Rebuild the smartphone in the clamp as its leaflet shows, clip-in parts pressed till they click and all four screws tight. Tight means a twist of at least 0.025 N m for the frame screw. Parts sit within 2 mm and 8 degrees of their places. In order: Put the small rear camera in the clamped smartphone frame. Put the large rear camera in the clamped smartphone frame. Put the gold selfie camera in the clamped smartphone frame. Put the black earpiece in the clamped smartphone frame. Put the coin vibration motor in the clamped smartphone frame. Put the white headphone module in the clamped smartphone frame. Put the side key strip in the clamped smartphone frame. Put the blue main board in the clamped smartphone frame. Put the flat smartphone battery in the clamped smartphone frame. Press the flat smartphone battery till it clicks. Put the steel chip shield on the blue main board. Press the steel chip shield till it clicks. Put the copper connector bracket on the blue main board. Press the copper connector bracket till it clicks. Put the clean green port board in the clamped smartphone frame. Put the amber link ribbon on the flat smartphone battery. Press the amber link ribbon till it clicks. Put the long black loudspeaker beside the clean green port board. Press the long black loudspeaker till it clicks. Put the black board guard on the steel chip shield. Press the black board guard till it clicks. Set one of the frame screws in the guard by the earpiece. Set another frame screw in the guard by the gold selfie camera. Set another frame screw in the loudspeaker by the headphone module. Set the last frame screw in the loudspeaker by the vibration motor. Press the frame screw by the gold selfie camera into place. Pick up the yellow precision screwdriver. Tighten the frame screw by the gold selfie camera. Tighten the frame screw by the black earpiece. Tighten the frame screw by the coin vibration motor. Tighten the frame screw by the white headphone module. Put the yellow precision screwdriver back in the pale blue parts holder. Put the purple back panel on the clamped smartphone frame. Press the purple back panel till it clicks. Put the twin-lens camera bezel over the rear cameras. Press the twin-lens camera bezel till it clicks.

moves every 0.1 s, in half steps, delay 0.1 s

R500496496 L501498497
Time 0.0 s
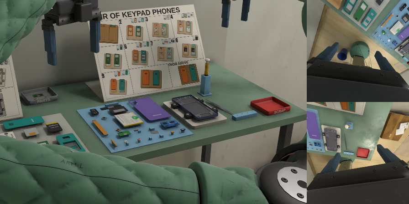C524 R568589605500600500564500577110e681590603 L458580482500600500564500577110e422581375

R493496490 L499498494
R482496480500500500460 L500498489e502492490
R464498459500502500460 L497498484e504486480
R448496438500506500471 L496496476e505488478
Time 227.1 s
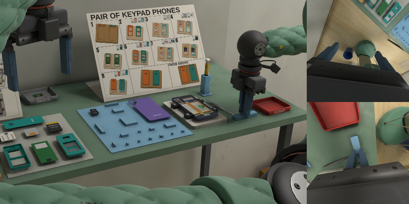C524 R574649563500600500545500411012e695592597 L449580446500600500564500577110e434575331

hold
R499498498500500500494
hold
R502496499
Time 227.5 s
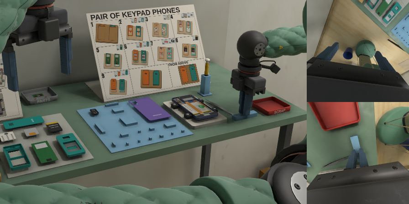C524 R574650562500600499545499411002e695593597 L449580446500600500564500577110e434575331

hold
hold
hold
R501488497
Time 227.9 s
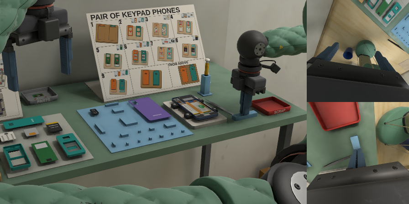C524 R574649562500600499545499411002e695593597 L449580446500600500564500577110e434575331

R499476498
R493460494500488500500
R485454491501474497500
R476464491503460497500e454452514
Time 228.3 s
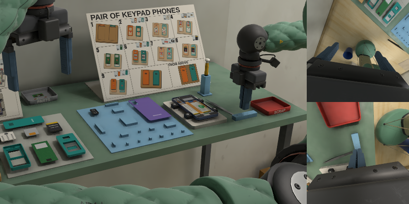C524 R572643562501600500553499415002e692589598 L449580446500600500564500577110e434575331

R472480491503446497500
R471490489505440496500
R471494489505438498500
R468494488505438498500e447466515
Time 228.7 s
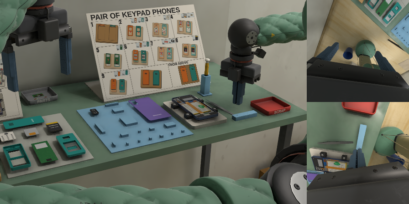C524 R565640560503600504584500446002e682581601 L448580446500600500564500577110e434575331

R469496490504440498500e450468511
R469496490504440498500
R469498490506440499500
R466498489506440499500
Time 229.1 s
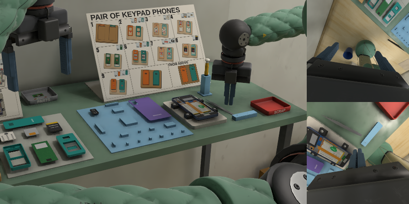C524 R557640558501600509600500496002e673576603 L449580446500600500564500577110e434575331

R468500488504440500500e458482508
R466502489505440502500e461484506
R469504490505442502500e464492507
R476508491503458501500e468498508
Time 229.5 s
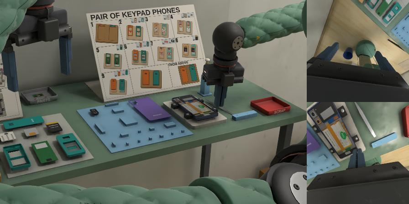C524 R550641555496599512592499538002e665573604 L448580446500600500564500577110e434575331

R482510495501476502500e474498505
R490510498501490502500
R497506499
R500502500
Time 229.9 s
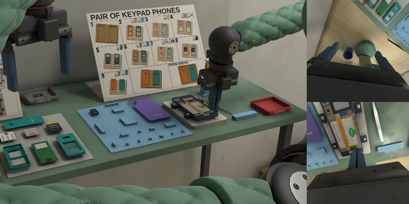C524 R548643555494599512589500545002e662573605 L448580446500600500564500577110e434575331

hold
R502498499
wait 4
R503498501
hold
hold
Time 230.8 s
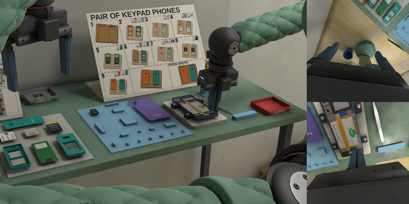C524 R548643555494599512589500545002e662573605 L448580446500600500564500577110e434575331

R502498499500498500500
hold
hold
hold
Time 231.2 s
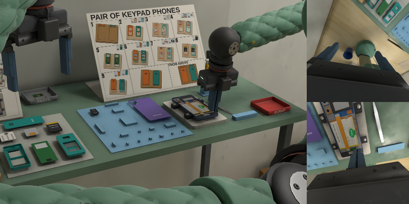C524 R548644555494599512589500545002e663573605 L448580446500600500564500577110e434575331

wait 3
R502502499
R501506497
R501506497
R502504499
hold
